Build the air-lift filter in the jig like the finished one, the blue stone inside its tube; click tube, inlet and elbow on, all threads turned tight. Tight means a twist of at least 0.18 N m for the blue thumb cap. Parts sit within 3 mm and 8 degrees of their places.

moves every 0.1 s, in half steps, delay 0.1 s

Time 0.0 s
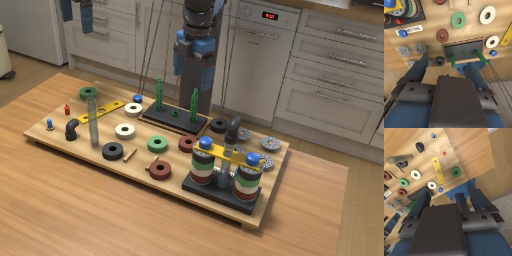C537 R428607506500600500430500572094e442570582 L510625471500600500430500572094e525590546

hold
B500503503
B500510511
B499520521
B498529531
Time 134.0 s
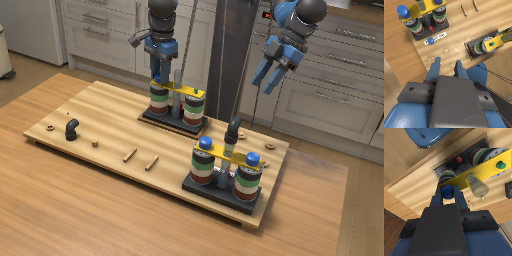C537 R488642499500600500565500424030e488598578 L556624465457587474449500586037e587599555

R500500500500608500500
R500500500500608500500
R500500500500608500500
R500500500500608500500
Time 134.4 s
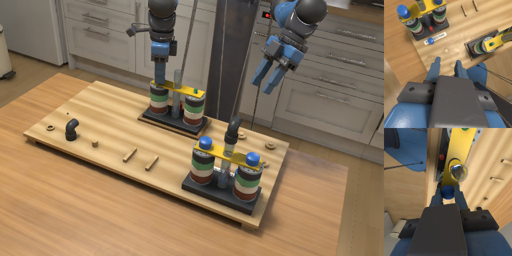C537 R488642499500600500488500401030e488598578 L556623465457587474449500586037e587599555

R500500500500608500500
R500500500500608500500
R500500500500610500500
R500500500502610501500
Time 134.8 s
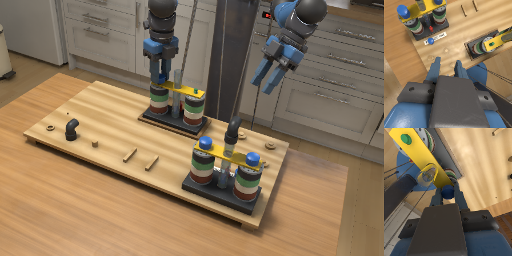C537 R488642499500600500419500442030e488598578 L556623465457587474449500586037e587599555

R500500500502608501500
R500500500500608500500
R500500500500608500500
R500500500500608500500
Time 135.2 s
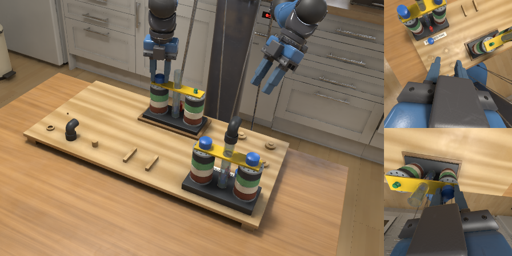C537 R488642500500600500402500520030e488598578 L556623465457587474449500586037e587599555

R500500500500608500500
R500500500500608500500
R500500500500608500500
R500500500500608500500
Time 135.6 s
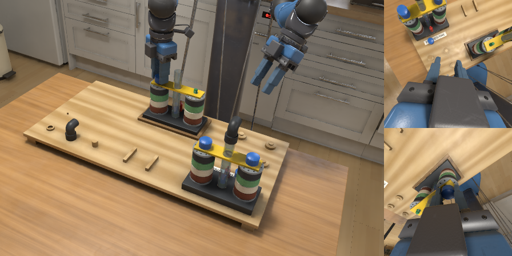C537 R488642500500600500448500586030e488598578 L556623465457587474449500586037e587599555

R500500500500608500500
R500500500500608500500
R500500500500610500500
R500500500500610500500
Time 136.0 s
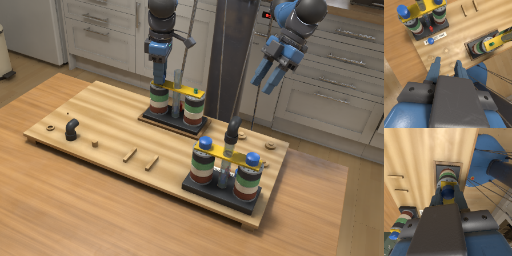C537 R488642499501600500528500596030e488598578 L556623465457587474449500586037e587599555

R500500500502608501500
R500500500502608501500
R500500500500602500510
R500500500500570500509
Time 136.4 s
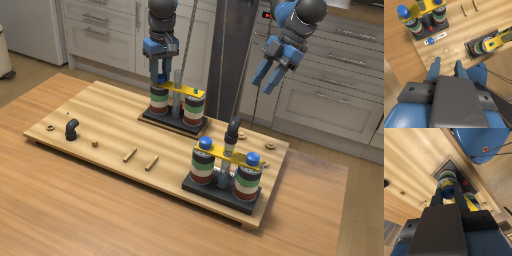C537 R488642499500600500589500545030e488598578 L556623465457587474449500586037e587599555

R500500500500534500500
R500500500500514500500
hold
hold
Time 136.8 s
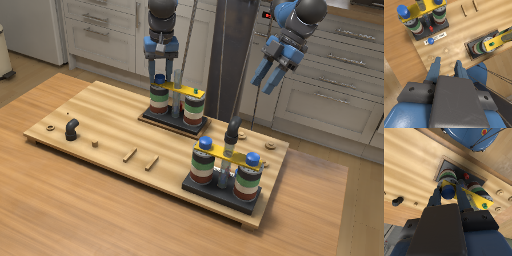C537 R488642499500600500598500521039e488598578 L556624465457587474449500586037e587599555

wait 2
R500500500500454500500
R500500500500408500500
R499498502500392500500
R501498502500392500500
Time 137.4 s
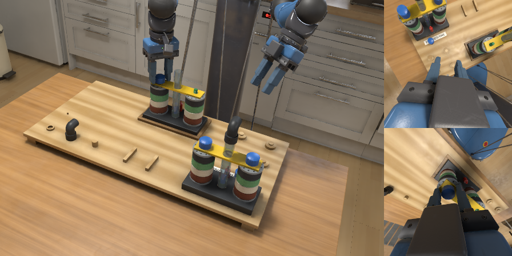C537 R488642499500600500585500553039e488598578 L556624465457587474449500586037e587599555

R502500501500392500500
R500500500500392500500
R500500500500392500500
R500500500500392500500
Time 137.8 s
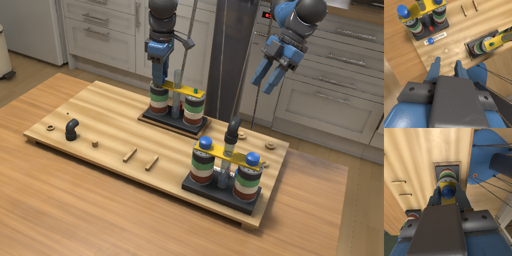C537 R488642500500600500519500598039e488598578 L556623465457587474449500586037e587599555

R500500500500392500500
R500500500500392500500
R500500500500392500500
R500500500500392500500
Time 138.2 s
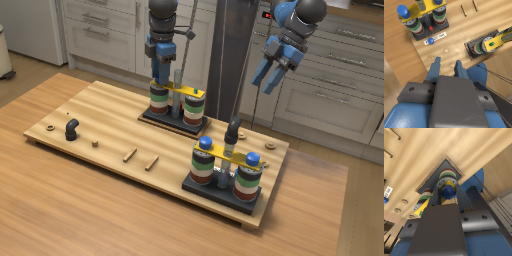C537 R488642500500600500449500586039e488598578 L556624465457587474449500586037e587599555

R500498500500392500500
R499498502500392500500
R500500500500392500500
R500500500500392500500
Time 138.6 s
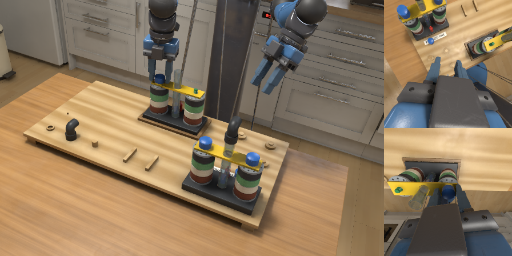C537 R488642500500600500401500511039e488598578 L556624465457587475449500586037e587599555

R500500500500392500500
R500500500500394500500
R500500500500392500500
R500498500500392500500
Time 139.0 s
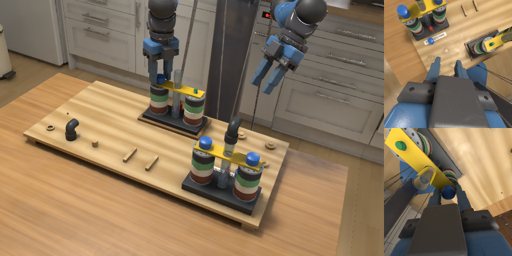C537 R488642500500600500418500443039e488598578 L556624465457587474449500586037e587599555

R500498500500392500500
R500500500500398500486
R500500500500430500500
R500500500500466500500
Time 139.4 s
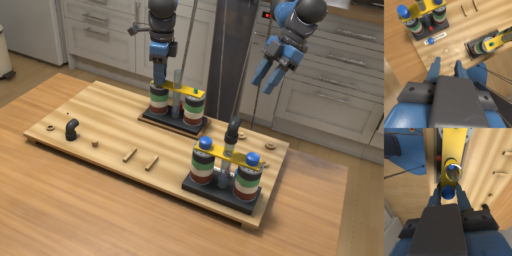C537 R488642499500600500495500400039e488598578 L556624465457587474449500586037e587599555

R499500502500486500500
hold
hold
hold
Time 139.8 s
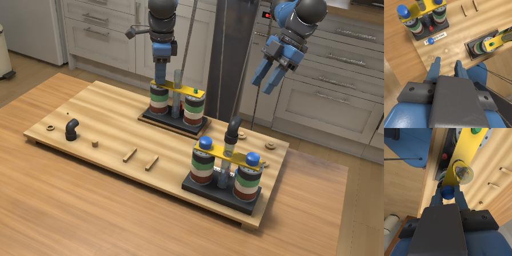C537 R488642499500600500511500401031e488598578 L556624465457587475449500586037e587599555

R500498500500502500494
hold
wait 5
R499498502499544502500
R499498502499588502500
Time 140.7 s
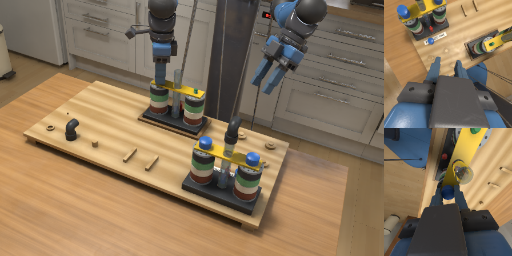C537 R488642499500600500511500401031e488598578 L556624465457587475449500586037e587599555

R499498502500602500500
R499498502500604500500
R499498502500604500500
R499498502500604500500
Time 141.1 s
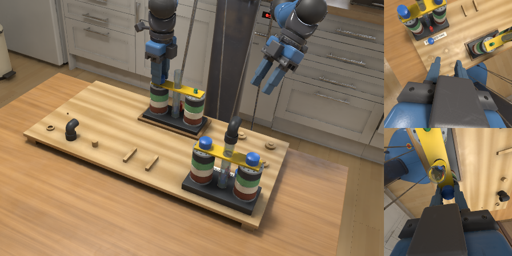C537 R488642499500600500442500418031e488598578 L556624464457587475449500586037e587599555

R499498502499604502500
R499498502499604502500
R499498502499604502500
R499498502499604502500
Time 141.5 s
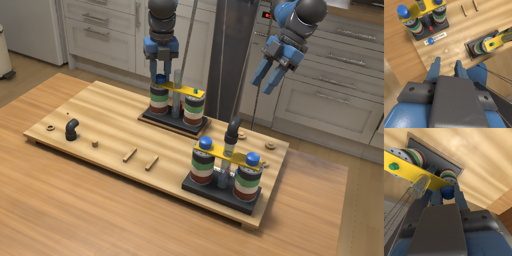C537 R488643499500600500401500484031e488598578 L555624464457587475449500586037e587599555

R499498502499604502500
R499498502502606501500
R501498502502606501500
R500498500500600500504
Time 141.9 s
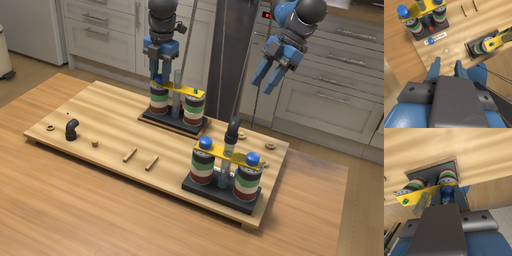C537 R488643500500600500418500558031e488598578 L556624464457587475449500586037e587599555

R500498500499564502500
R500498500499524502500
R500498500500508500500
R500498500500504500504
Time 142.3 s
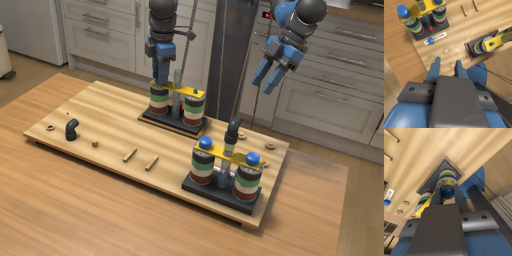C537 R488642500500600500453500588031e488598578 L556624465457587474449500586037e587599555

hold
hold
R500498500500502500510
hold
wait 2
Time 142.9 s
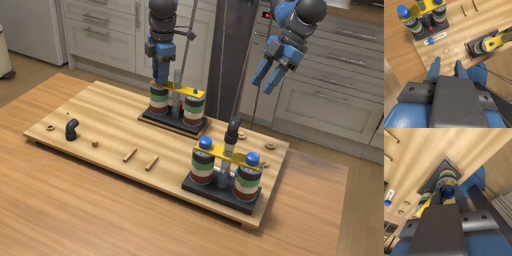C537 R488642500500600500454500589039e488598578 L556624465457587475449500586037e587599555

R499488502 L500508494501496498500
R498466501 L497520482504488495500
R484460491498494501500 L494534471507480490500
R457474476496482505500 L492544462510472486500
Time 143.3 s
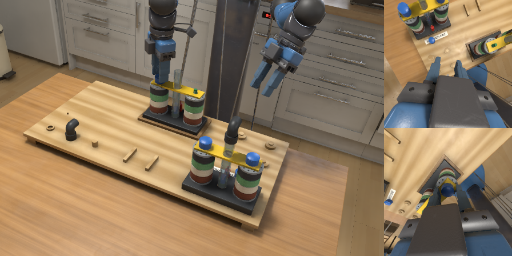C537 R488639500500600500455500589040e488598578 L555626463460588474445500584037e587599554

R432492462495476509503 L490550460512468487507
R416506452495474509500 L491552458512468487500
R407518447493474509500 L490550460512468487500
R404524448493474509500 L490550462514468487500
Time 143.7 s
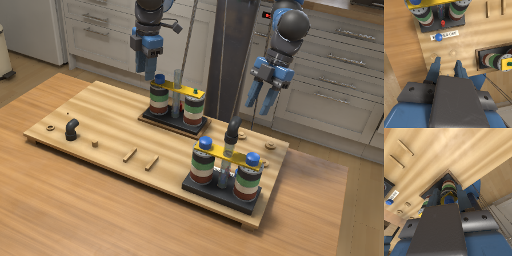C537 R474636492495600496441500581043e486596571 L553637454475593475428500569037e585599545

R406526449493474509500 L492550462516468488500
R408526449492474508500 L492548462515468490500
R410530450492476508500 L490548462515468492500
R411532448492476508500 L489550464517468492500
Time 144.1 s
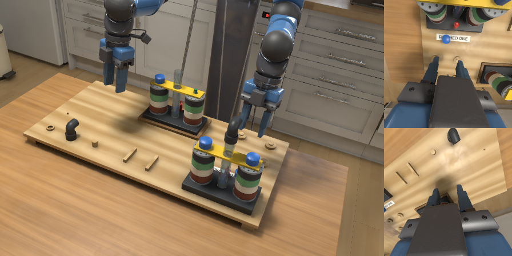C537 R453642481491599490426500567043e480594563 L551648446489598481413500549044e581597533

R411536448490474506500 L489550464519468493500
R413540449490474506500 L488548461518470495500
R427542457490476506500 L488544468516472496500
R450542470491480504500 L491534475511478497500
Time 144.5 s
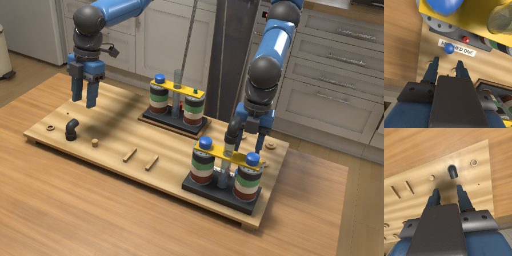C537 R434650469489598482415500552043e471588554 L549659437498600494404500527044e575593516

R473532484495486505500 L494522484507486498500
R491514495497494503500
hold
hold
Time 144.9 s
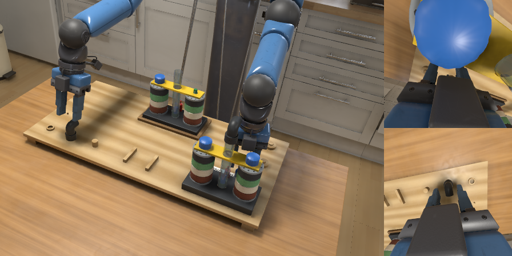C537 R426657465489597477409500542043e467585549 L547665433500600500401500515044e572588507

hold
hold
hold
R501502498
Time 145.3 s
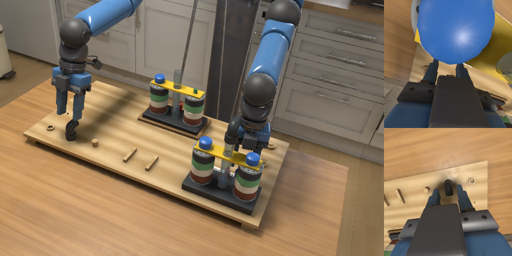C537 R426657465489597477410500543043e467585550 L547665433500600499401500515044e572588508

hold
hold
hold
L500520500
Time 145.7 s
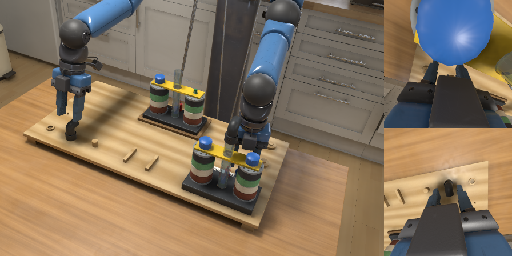C537 R426657465489597477410500543043e467585549 L547665433500600499401500515044e572588508

L500542500
L500546500
L500538500
L502522501
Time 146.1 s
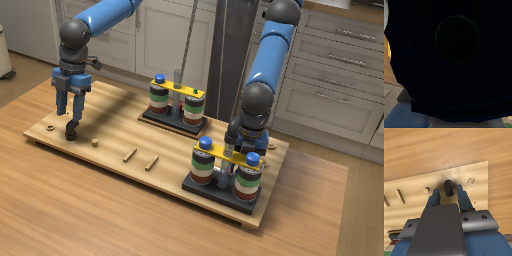C537 R426657465489597477410500543043e467585549 L547672433500600500401500515044e571587505

hold
L499498502
L499498502502500501482
hold
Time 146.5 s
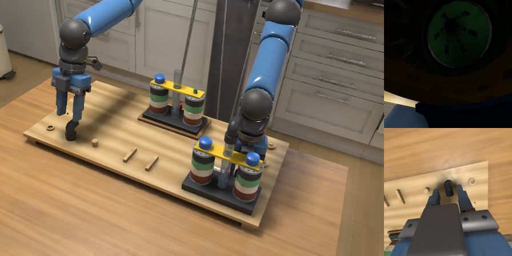C537 R426657465489597477410500543043e467585549 L547675433500600499401500515044e571586504

L500500500
hold
hold
hold
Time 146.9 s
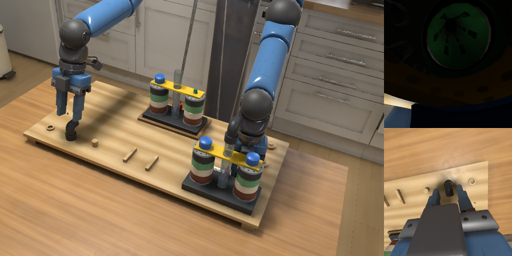C537 R426657465489597477410500543043e467585549 L547674433500600500401500515031e571586504

L499496502500498500494
L495478509500492500500
L489456518500484500500
L477442539500474500500
L465436559500466500500
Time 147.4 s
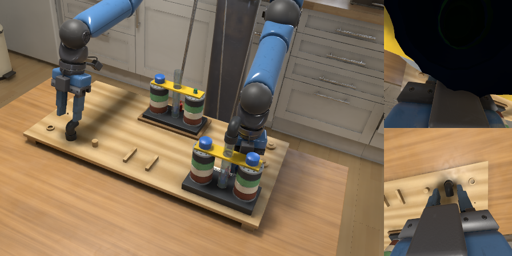C537 R426657465489597477410500543043e467585549 L547671435500600500401500511031e572588508

L457438571500462500500
L454442576500462500500
L453444578500462500500
L451446578502462501500
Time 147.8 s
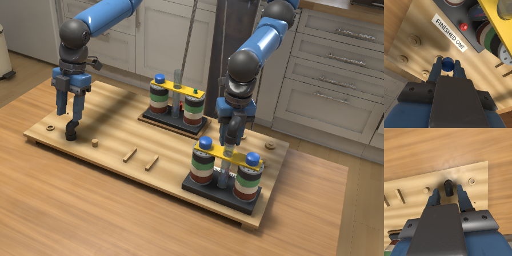C537 R426657465489597477410500543043e467585549 L537656450500600499402500482031e573594522

L451448580502462501500
L451448580502462501500
L453452580502462501500
L454456576502462501500
